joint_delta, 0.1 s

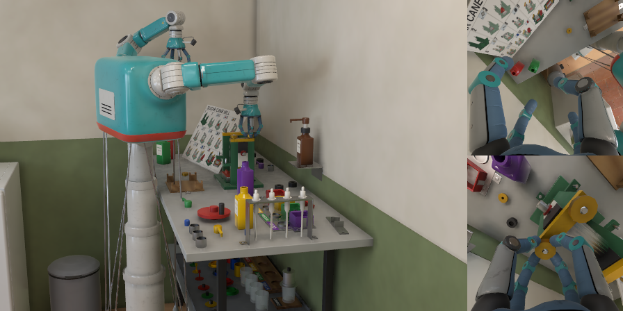R joints 89 42 -87 100 94 -76 8, 438 -114 220, 0 0 -100, 39 92 0, 22, tips 0 -17 123, 18 0 123, 0 18 123, -18 0 123. L joints 80 89 -37 119 -57 114 -31, 310 348 479, -1 0 -100, -1 -100 0, 38, tips 0 25 123, 63 0 123, 0 -27 123, -63 0 123. Torso joints 592. Base. Camera -792 -2230 646, 47 86 -21, 88 -48 0

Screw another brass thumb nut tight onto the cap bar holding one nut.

R514501487498513509776485t500515492i480500489m501477487r520500489 L504498500496501504500499i501500499m500499500r500500500 T497 B500500500
